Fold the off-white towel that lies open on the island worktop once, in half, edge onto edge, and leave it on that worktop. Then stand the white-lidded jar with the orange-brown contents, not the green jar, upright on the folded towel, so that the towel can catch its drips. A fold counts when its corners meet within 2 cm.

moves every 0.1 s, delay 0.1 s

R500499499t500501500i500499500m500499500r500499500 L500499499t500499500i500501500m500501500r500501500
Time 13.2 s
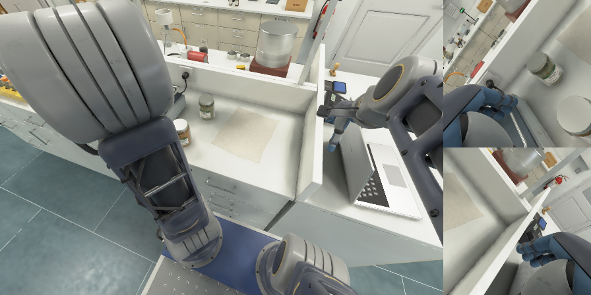C553 R568579322500600500535500594080t513490603i518589604m503590605r489590602e528526223 L443596371500600500465500406081t513510603i518411604m503411605r489410602e474520286

R498503506t500512501i500488501m500488500r500488500 L507502502500501500500t500489501i500512501m500512500r500512500
R495509517t500511501i500486501 L517506507500502500500i500514501
R493515528t500514501i500487501m500488500r500489500 L528511513500503500500t500486501i500513501m500512500r500512500
R492519536t500511500i500496500m500489500r500489500 L537514516500504500500i500505500m500507500r500507500
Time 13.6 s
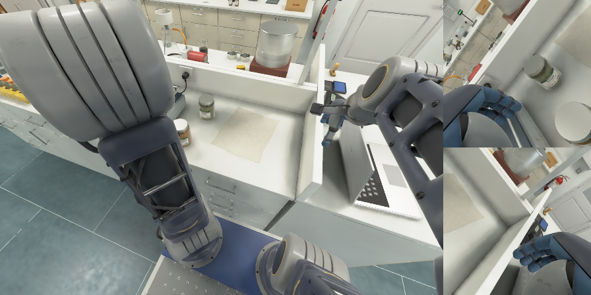C553 R566581327500600500535500594065t513500604i518577605m503579605r489579602e529525226 L447598374500600500464500407066t513501604i518423605m503421605r489421602e474520286

R490522542t500509500i500496500m500498500r500494500 L542515519500505500500t500491500i500504500m500503500r500506500
R489523545t500504500m500496500r500496500 L545516521500505500500t500496500m500505500r500505500
R488525546i500496500m500497500r500498500 L546518521500505500500t500499500i500500499m500501500r500504500
R488526546t500508500i500497500 L547518521501506500500t501487499i500507500m500505500
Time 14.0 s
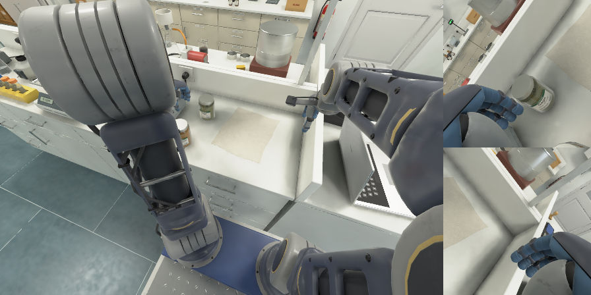C553 R562591345500600499535501594051t513509605i518572606m503573605r490572602e535520242 L466605382500600499457499410052t513492605i518428606m503427605r490428602e475521291

R489528545t501519497i500491499m500494499 L547518521501506500500t500501500i500501500m500501500
R489530543t500504500i500498500m500498500 L546518521500506500500t500490499i500507500m500505500
R489533541t500493500i500501500m500501500 L545520520500506499500t499505500i500499500m500501500
R490535539m500502500 L545522520501507499500
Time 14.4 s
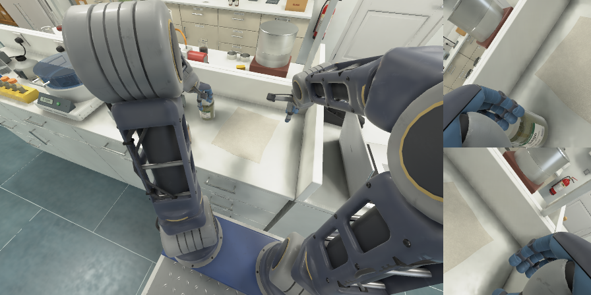C553 R557604364500600499535501594035t513519604i518566605m503568605r490570602e547520264 L486613392499600499449499414042t513486604i518433605m503431605r490430602e475523301

R491539535 L543525519501507500500
R492542531i500501500 L542527519500506500500
R494544525 L538530517500504500500
R496544518 L533532514
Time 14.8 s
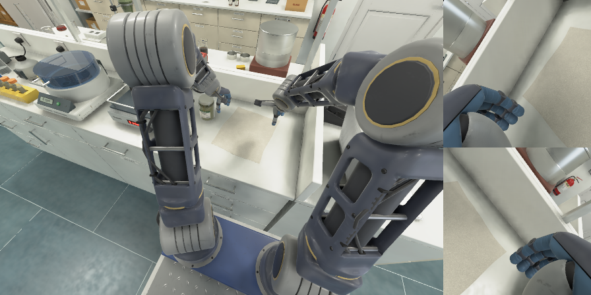C553 R554622379500600499535501594047t513509604i518569605m503570605r490570602e554527286 L504625401500600500441500419047t512491605i518431605m503430605r490430602e477529315

R497541511 L524532510
R498536505 L515531507
R499531501 L507529503
R500525499 L502525500
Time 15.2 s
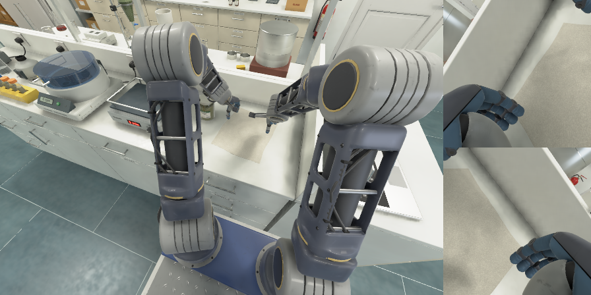C553 R552639384500600500535500594048t513509604i518569605m503570605r490570602e551534300 L513639405500600500441500419048t512491605i518431605m503430605r490430602e478536327

R500516499 L500516499
R500506499
L500500499
hold
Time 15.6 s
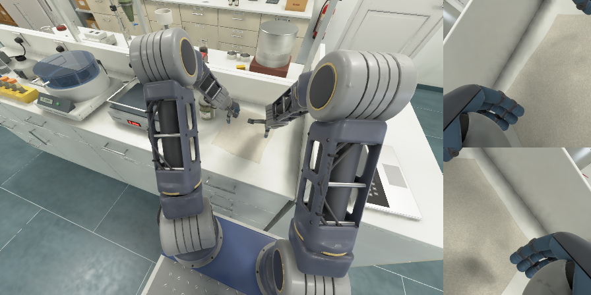C553 R552645384500600500535500594048t513509604i518569605m503570605r490570602e549537305 L513645405500600500441500419048t512491605i518431605m503430605r490430602e474541333

hold
hold
hold
R501498498 L500498498
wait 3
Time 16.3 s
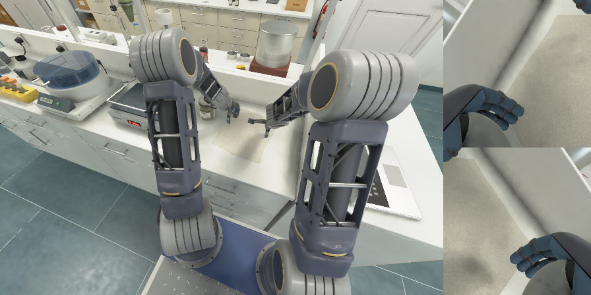C553 R553644384500600500535500594048t513509604i518569605m503570605r490570602e549537305 L513645405500600500441500419048t512491605i518431605m503430605r490430602e474540332

R499506500 L499506500
R498513501 L498513501
R498517502 L498517501
R498516501 L499516501
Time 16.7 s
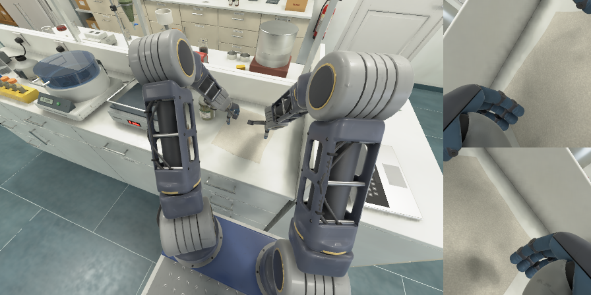C553 R552647384500600500535500594048t513509604i518569605m503570605r490570602e549538307 L513648405500600500441500419048t512491605i518431605m503430605r490430602e472542335

R499513500 L499513500
R500510499 L500510499
R500507499 L500507499
R500505499 L500505499
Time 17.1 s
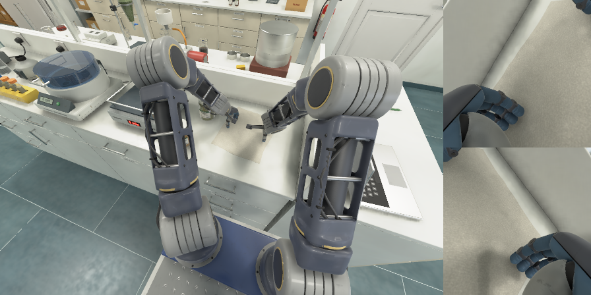C553 R552653385500600500535500594048t513509604i518569605m503570605r490570602e552542311 L513654406500600500441500419048t512491605i518431605m503430605r490430602e467547339

hold
hold
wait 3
R500500499 L500500499
R500501499 L500501499
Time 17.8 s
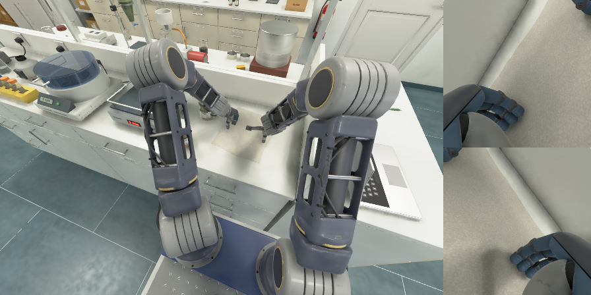C553 R552655385500600500535500594048t513509604i518569605m503570605r490570602e552543312 L513655406500600500441500419047t512491605i518431605m503430605r490430602e466548340

R500502499 L500502499
Ri500501500
R500502498 Lt501500500
Rm500501501 L499502498i500499500
hold
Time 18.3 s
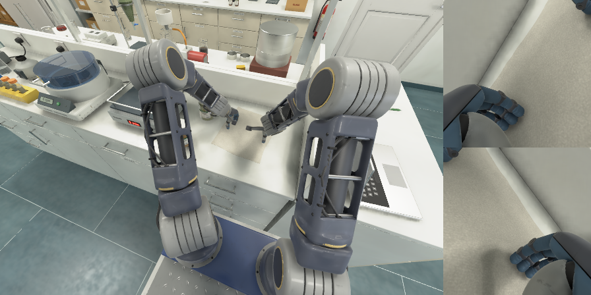C553 R552655385500600500535500594048t513509604i518569605m503569605r490570602e553543312 L513655406500600500441500419048t512491605i518431605m503431605r490430602e466549340

hold
Rt500505500i500495500m500495500r500495500 Lt500495500i500505500m500504500r500505500
L500503499m500505500
Rt500505500i500495500r500495500 Lr500505500
Rt500505500i500495500m500495500r500495500 Lt500495500i500505500m500505500r500505500
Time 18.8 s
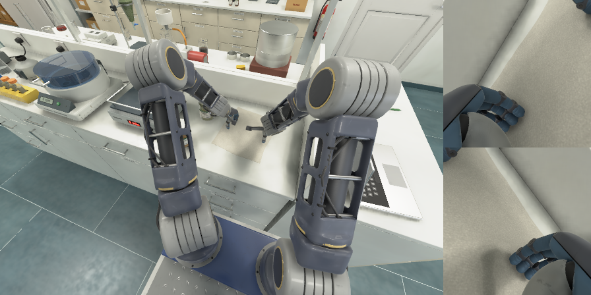C553 R552655385500600500535500594042t513511604i518566605m504566605r490566602e553543312 L513655406500600500441500419042t512489604i518434605m504434605r490434602e466549340

Ri500495500m500495500r500495500 Li500505500m500505500r500505500
Rt500504500i500495500r500494500 Lt501496500i500505500r500505500
Rt500504500i500495500m500496500r500494500 Lt501496500i500505500m500504500r500505500
Rt500504500i500495500m500496500r500494500 Lt501495500i500505500m500504500r500505500
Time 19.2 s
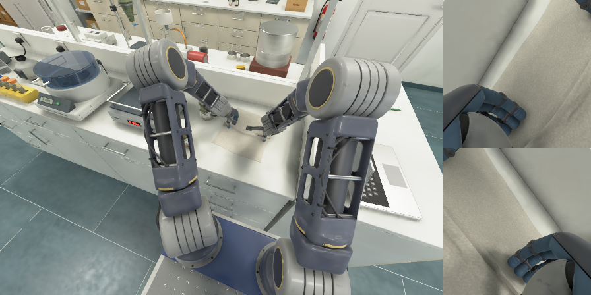C553 R552655385500600500535500594034t513514604i518562605m504561605r490561602e553543312 L513655406500600500441500419036t512486604i518437605m504438605r490439602e466549340

Rt500504500i500495500m500496500r500494500 Li500505500m500504500r500505500
Rt500505500i500495500m500496500r500494500 Lt500495500i500505500m500504500r500505500
Rt500505500i500495500m500496500r500494500 Lt500495500i500505500m500504500r500505500
Rt500505500i499495500m500496500r500494500 Lt500495500i500505500m500504500r500505500
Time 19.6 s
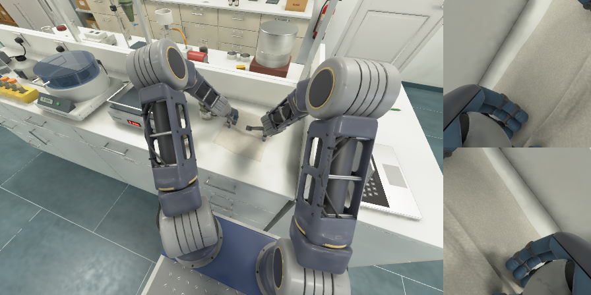C553 R552655385500600500535500594026t513518604i518557605m504557605r490554602e553543312 L513655406500600500441500419027t512483604i518442605m504443605r490445602e466549340

Rt500505500i499495500m500496500r500494500 Lt500495500i500505500m500504500r500505500
Rt500505500i500494500m500496500r500494500 Lt500495500i500505500m500504500r500505500
Rt500505500i500494500m500496500r500494500 Lt501495500i500505500m500504500r500506500
Rt500505500i500494500m500496500r500494499 Lt501495500i499505500m500504500r500506500
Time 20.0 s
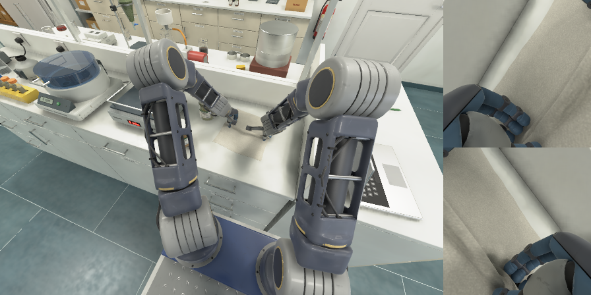C553 R552655385500600500535500594016t513523605i518552606m504552605r490547603e553543312 L513655406500600500441500419018t512478605i518448605m504448605r490451602e466549340

R500503498t500505500i500494500m500496500r500494499 Lt501494500i499505500m500504500r500506500
Rt500505500i500494500m500496500r500495500 Lt500494500i499506500m500504500r500506500
R500503498t500506500i500493499m500496500r500497500 Lt500494500i500506500m500505500r500506500
Rt500506500i499493498m500495500 Lt500494500i500506499m500505500
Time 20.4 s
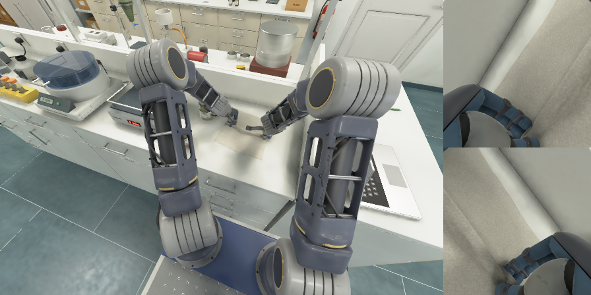C553 R552655385500600501535499594005t513528605i518546606m504547605r489540602e553543312 L513655406500600500441500419007t513473605i518453606m504452605r489458603e466549340

Rt500506500i499494498m500495500 Lt500494499i500507498m500505500
Rt500502499m500495500 Lt500493499i500506498m500505500
Rm500494499 Lt500499500m500505500
Rt500507498i500497499m500499499 Lt500497499i500502499m500502499
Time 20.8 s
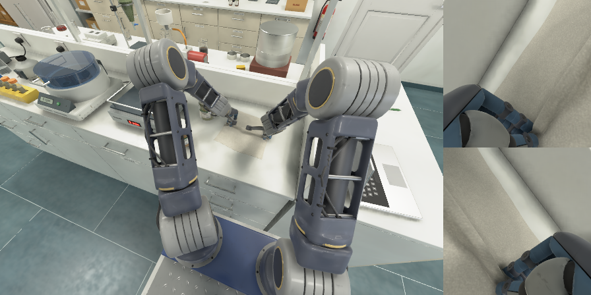C553 R552655385500600500535500594000t512530606i518543606m504543606r489538602e553543312 L513655406500600500441500419000t513469605i518458605m504457606r489462603e466548340

Rt501512497i499495498m500499499 Lt500491498i499503499m500502499
Rt501513497i499494498 Lt500488496i499504498m500502498
Rm500498499
hold
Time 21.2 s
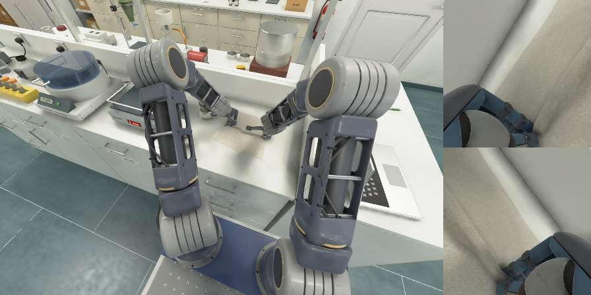C553 R552655385500600500535500594000t512531605i518543606m504543606r489538602e553543312 L513655406500600500441500419000t513469605i518457605m504458606r490462603e467548340

L499503499
hold
Lt501490497
hold
R501501498 L499501499
R501498498 L499498499
R500492499 L499492499
R500486499 L499485499
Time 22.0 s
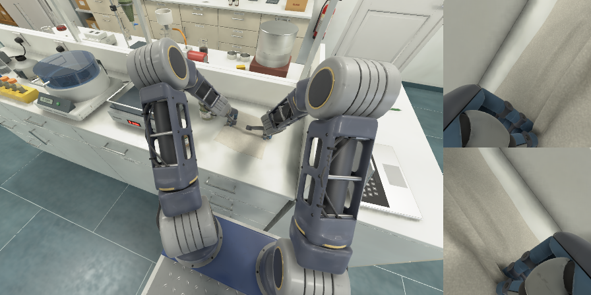C553 R552654385500600500535500594000t512531605i518543606m503543606r489538602e552542311 L513655406500600500441500419000t513468605i518457605m504457605r490462603e467548339

R500481499 L500480499
R500481499 L500480499
R500484499 L499484500
R500489499 L499489500
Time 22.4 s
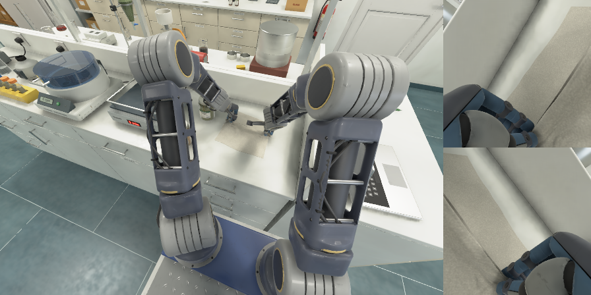C553 R552647385500600500535500594000t512531605i518543606m503543606r489538602e549539307 L513647406500600500441500419000t513468605i518457605m504458605r490462603e471543335

R500494499 L500494499
hold
hold
hold
R502489501 L501490501
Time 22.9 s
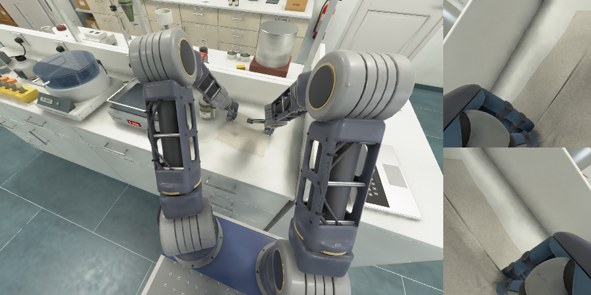C553 R552645385500600500535500594000t512531605i518543606m503543606r489538602e549537306 L513645406500600500441500419000t513468605i518457605m504458605r490462603e473541333

R503478503 L502478503
R504468506 L504468505
R505465508 L505464508
R509464514 L508464515
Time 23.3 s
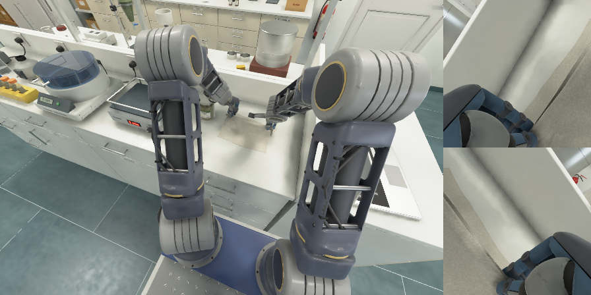C553 R553637386500600500535500594000t512531605i518543606m503543606r489538602e550535302 L514637407500600500441500419000t513468605i518457605m504458605r490462603e479537329

R512467520 L511467521
R515475525 L514475525
R516483527 L515483527
R515490527 L515490527
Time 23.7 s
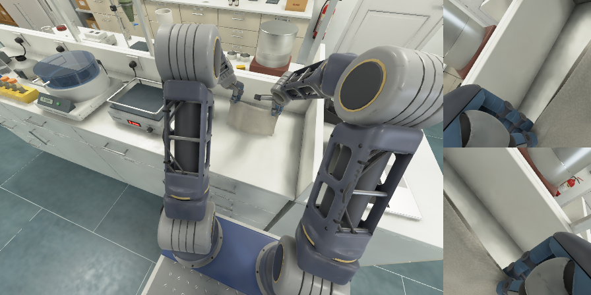C553 R557624395500600500535500594000t512531605i518543606m503543606r489538602e558535300 L518624416500600500441500419000t513468605i518457605m504458605r490462603e488536327

R514493524 L513493525
R512495521 L511495521i499506498
R511495518 L510496518
R509496514 L508496515
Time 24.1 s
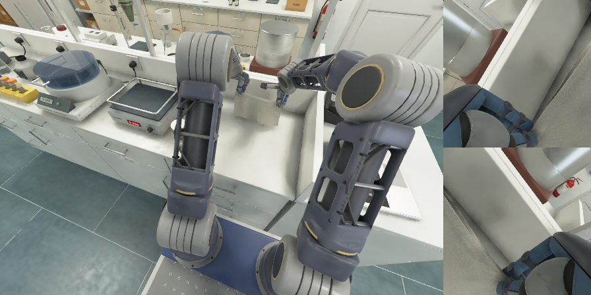C553 R563621406500600499535501594000t512531605i518543606m503543606r489538602e564541306 L524621427500600500441500419000t513468605i518457605m504458605r490462603e493542334

R506497510 L506497510
R501501501 L500501500
R495506491 L494505491
R491508483 L491508484
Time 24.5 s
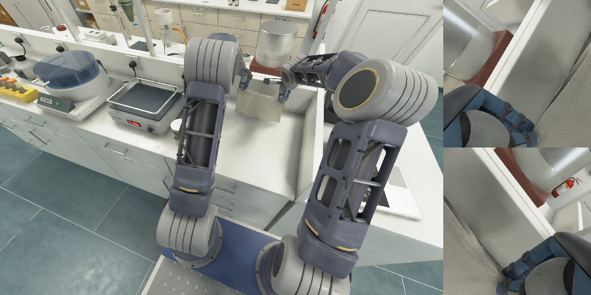C553 R566620410500600500535500594000t512531605i518543606m503543606r489538602e565543309 L527621431500600500441500419000t513468605i518457606m504458605r490462603e495545337

R489510479 L489510480
R487511475 L487512475
R485512472 L485512471
R483512467e485487486 L482511467
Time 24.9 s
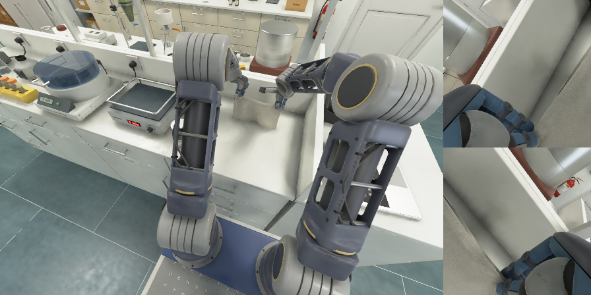C553 R561625402500600500535500594000t512531605i518543606m503543606r489538602e561539305 L522625423500600500441500419000t513468605i518457606m504458605r490462603e491541333

R481513464 L480512465
R480517463 L480517464
R481521465 L482522465e476494492
R484524470 L484524470e473499498
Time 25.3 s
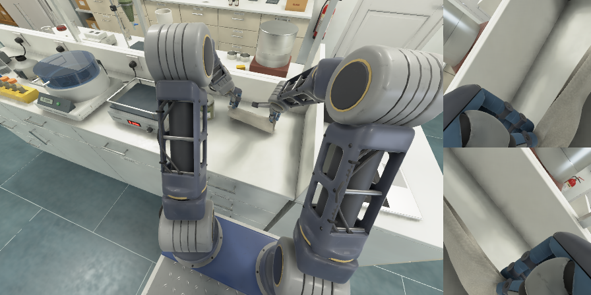C553 R554631388500600500535500594000t512531605i518543606m503543606r489538602e552533299 L515631409500600500441500419000t513468605i518457606m504458605r490462603e482535326

R486526474 L486526474e466505504
R487527475 L486527476e458511507
R488526475 L487526476
R488522476 L488522476
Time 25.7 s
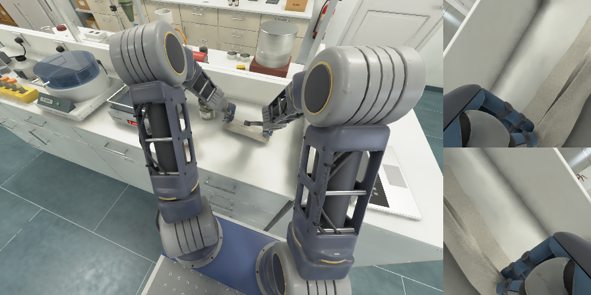C553 R547642376500600500535500594000t512531605i518543606m503543606r489538602e543533299 L508643397500600500441500419000t513468605i518457606m504458605r490462603e467537327

R488518478 L488517478
R489512480 L489512480
R491508483 L491508483
R494504488 L494504488
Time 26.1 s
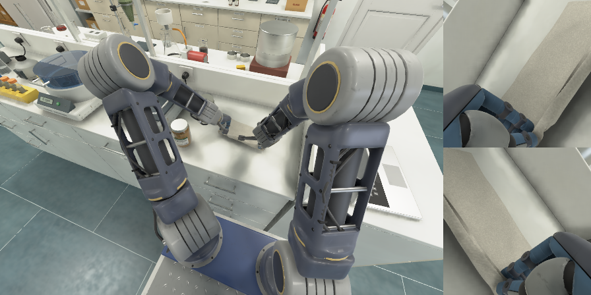C553 R542651366500600500535500594000t512531605i518543606m503543606r489538602e545534301 L503651387500600500441500419000t513468605i518457606m504458605r490462603e448544328

hold
hold
hold
hold
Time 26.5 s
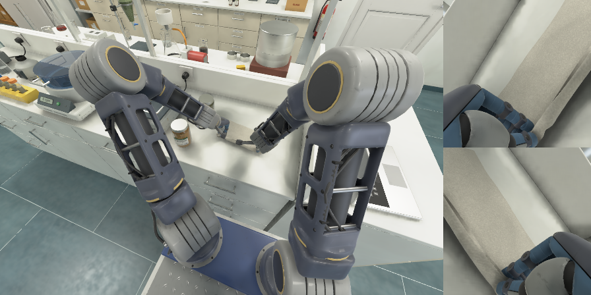C553 R541652364500600500535500594000t512531605i518543606m503543606r489538602e546534301 L502652385500600500441500419000t513468605i518457606m504458605r490462603e446545327

Rt501506499i500499500m500503501r499506502 Lt500496499i500501500m500497501r499494502
Rt500485502i501520503m499522503r497523505 Lt499516502i501480503m499478504r497475504
Rt500464500i500536502m500538502r498543502 Lt500537500i500465501m500463502r499456502
Rt500459497i500539499m500537499r499542499 Lt500540499i499462499m500462500r499458498
Ri499527497r502526497 Lt501530496i499473497r502475497
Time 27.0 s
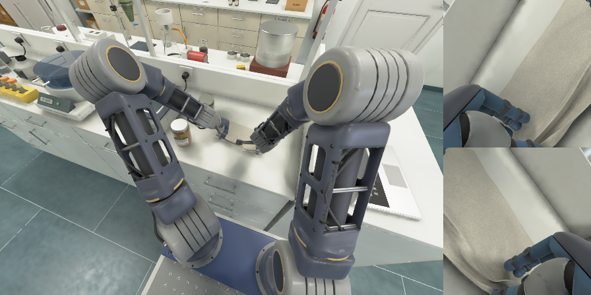C553 R541652364500600500535500594044t512511607i518565609m503570609r487568607e546534301 L502652385500600500441500419043t512489607i518435609m503432609r487431607e446545327

Ri500518496m500514497r503512497 Li500482496m500485497r502489497
Rr502507498 Li500490497r502494498
Rr501505498
Ri500503499
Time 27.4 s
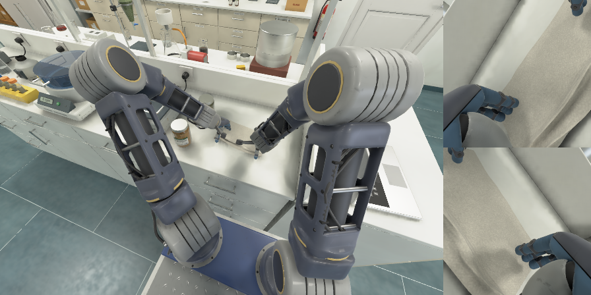C553 R541652364500600500535500594080t512491603i518588605m503589606r489588603e546534301 L502652385500600500441500419081t513510603i518413605m503411606r489412603e446545327

hold
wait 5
R500498499 L500498499
R500497499 L500497499
R500496499 L500496499
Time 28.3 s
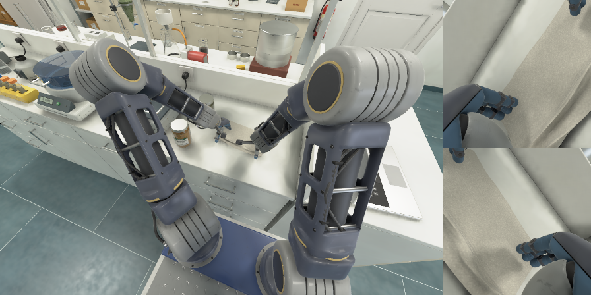C553 R541652364500600500535500594080t512490603i518589604m503590606r489590602e546534301 L502652385500600500441500419081t513511603i517412605m503411606r490410602e446545327

R501492499 L497492498
R503487500500499500500 L493487498500498500500
R505480500 L490479497500497500500
R505472500500498500500 L487472497500496500500
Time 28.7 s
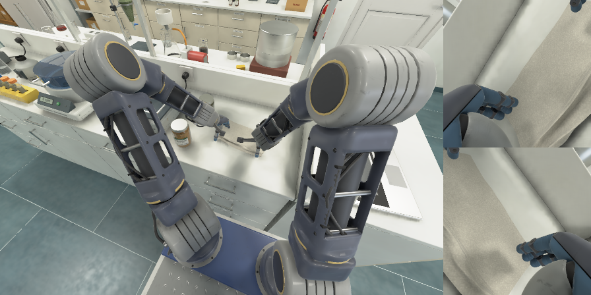C553 R542648364500600500534500594080t512490603i518589604m503590606r489590602e545532298 L500648385500600500442500418081t513511603i517412605m503411606r490410602e448541324

R506466500 L484466497500495500500
R507464501500498500500 L482464496500495500500
R507463501501498500500 L480464496500495500500e533476465
R508461501501498500500e511490473 L477465496500494500500e530480467
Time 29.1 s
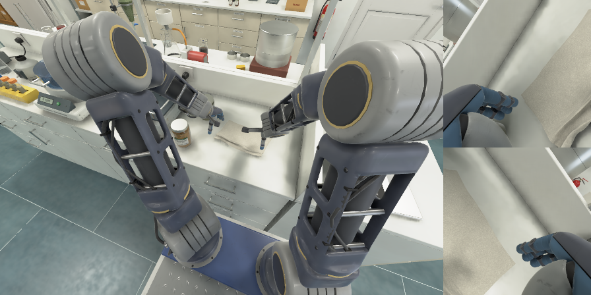C553 R545634365500600500532500595080t512490603i518589604m503590606r489590602e543527287 L493634384500600500448500415081t513511603i517412605m503411606r490410602e458530311

R510460501500497500500 L474466495500493500500e525485470
R514459502499497500500 L467470494500492500500e517489473
R516456503499496500500 L458475493500491500500
R519458503500496500500 L454484492500490500500
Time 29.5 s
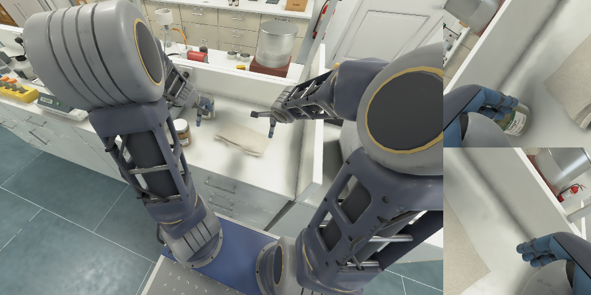C553 R550617366500600500528500596080t512490603i518589604m503590606r489590602e548523276 L480620382500600500458500409081t513511603i517412605m503411606r490410602e469523298

R520462503500495500500 L455494492500491500500
R521469504500495500500 L459501493500491500500
R521475504500495500500 L464504494500492500500
R519481503500496500500 L474509495500495500500
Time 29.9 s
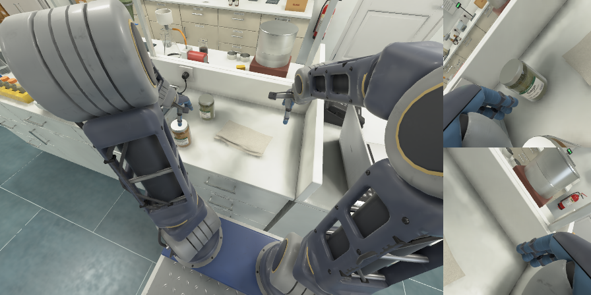C553 R558602369499600500522500598080t512490603i518589604m503590606r489590602e550521269 L462618380500600500471500404081t513511603i517412605m503411606r490410602e469522293

R517485502500497500500 L485514497
R511491501500498500500 L494512498
R505496500
hold
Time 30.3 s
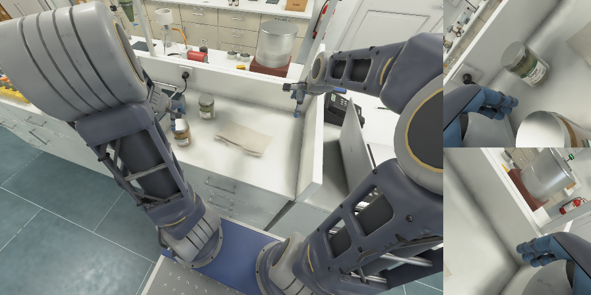C553 R564596370499600500518500598080t512490603i518589604m503590606r489590602e552521268 L456623379500600500473500404081t513511603i517412605m503411606r490410602e464523295

L500499499
hold
hold
hold
R499500498
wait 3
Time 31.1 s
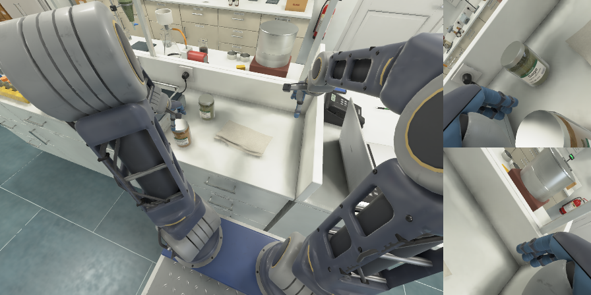C553 R564597370499600500518500598080t512490603i518589604m503590606r489590602e552521268 L456623379500600500473500404081t513511603i517412605m503411606r490410602e464523295

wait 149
R499504502500501500500t500505502i500497501m500497500r500496500 L509496502500501500500t500494502i500503501m500503500r500503500
R497510506500502500500t500518502i500488501m500488500r500488500 L518494505500503500500t500482502i500512501m500512500r500511500
R496515509500503500500t500517501r500488500 L526492509500504501500r500511500
R495517509500504500500t500512500i500488500m500489500r500488500 L531491510500505501500i500509500m500511500r500511500
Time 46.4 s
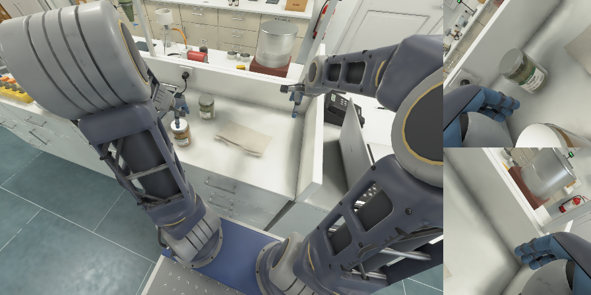C553 R564600372499600500520500598070t512499605i518581606m503583606r489583602e553522270 L461622380500600500471500404069t513501605i517420606m503418606r490417602e465523296

R495520511500505500500t500507500i500489500m500489500r500488500 L536493513500506500500t500491499i500508499m500512500r500511500
R494522513499506500500t500512500i500488500m500488500r500488500 L538496516499506500500t499490500i500509500m500512500r500511500
R494525514499506500500i500489500m500488500r500488500 L539500518499506500500t499493500i500510500m500512500r500511500
R494526513500507500500t500500499i500500499m500500499r500495500 L538504519500507500500t500496500i500510500m500506500
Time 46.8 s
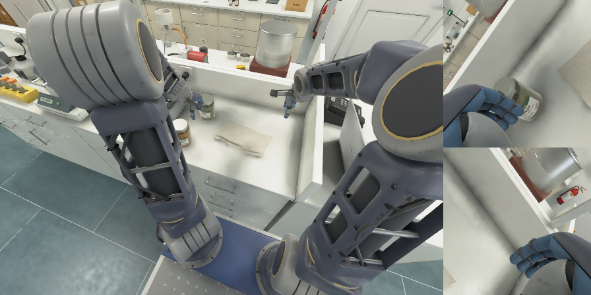C553 R561609377499600499527502596042t512513605i518567606m503569606r489568602e554524278 L477620387499600499463498407043t513487605i517431606m503432606r490431602e469523299

R495527512500507500500t501505499i500496499m500497499r500495500 L537509520500507500500t500497500i500505500m500506500r500505500
R495528511499507500500t500500499i500498500 L536511521500506500500t500497500i500504500r500504500
R495529510499506500500t500506499i500495500m500496500 L536512522500506500500t500499500i500502500m500501500
R495529509500504500500t500505499i500496500m500497500 L535512522500506500500t500494499i500505499m500502499
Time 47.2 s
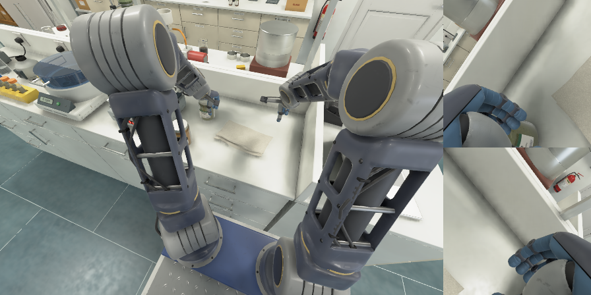C553 R559621383499600497537503593034t513517604i518563605m503565605r489562602e551528289 L493624396499600498454498411032t512484605i517438606m503439606r490438602e470527309

R497529507t500499500i500501500m500501500 L535513521500506500500t500499500i500501500m500501500
R497529506t500503500i500498500m500499500 L534515520500506500500
R498527504t500498501i500500501m500497500 L530521519500505500500t500501500
R498525502t500502500i500498500m500499500 L525526517500504500500
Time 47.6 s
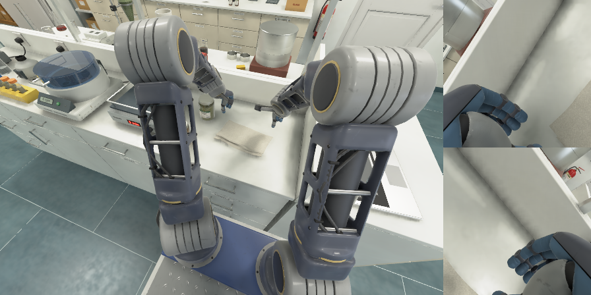C553 R558634386499600498539503592030t513519604i518561605m503564605r489561602e547533299 L507630405498600498446497416029t512482605i517440606m503440606r490439602e475533322

R499522501t500505499i500496499m500498500 L517529512
R499520500t500499501i500500499 L511529508
R500517499i500501500 L506525505
R500513499t500496501 L502520502
